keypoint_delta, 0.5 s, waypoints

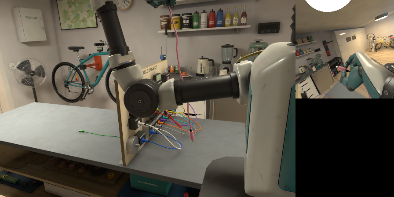R 65 -95 722, 25 46 85, 93 -36 -8, 2, tips 18 34 106, 19 56 108, 6 45 62, -10 43 56, -22 42 51. Base. Camera 560, -2 29 96, 100 5 0

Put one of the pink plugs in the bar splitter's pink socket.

R500500500504498499496501499t501505498i501494497m500499501r500500500l501499501 B386462548
